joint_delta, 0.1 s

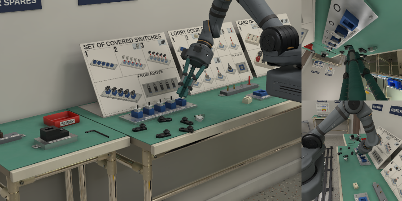R joints -68 75 41 112 35 63 -53, 438 300 80, -10 66 -75, -25 -75 -62, 16. Torso joints 720. Base. Camera -892 1603 601, 73 -63 -28, -66 -75 -2

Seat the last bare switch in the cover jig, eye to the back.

R479484480488450477384500 B500500500
